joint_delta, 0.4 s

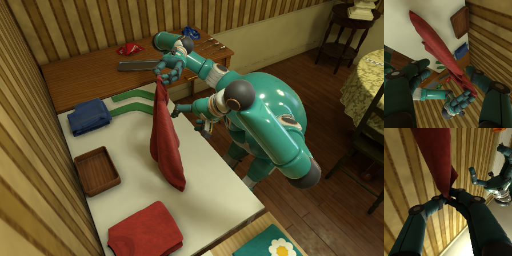R joints 144 80 -58 126 62 -50 -23, 489 -16 491, 74 67 -1, -67 74 0, 0, tips 0 -8 146, 12 5 147, -12 5 148. L joints 142 78 -52 85 -54 94 25, 491 146 434, 23 -64 -73, 75 -36 56, 70, tips 0 44 145, 12 -43 147, -12 -43 147. Torso joints 315. Base. Camera 764 636 958, -36 -61 -71, -86 51 -1

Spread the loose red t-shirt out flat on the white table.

R540498511440576479432500t500532480i500476486m500474485 L490559518523539510542501t500500500i500500500m500500500 B500500500
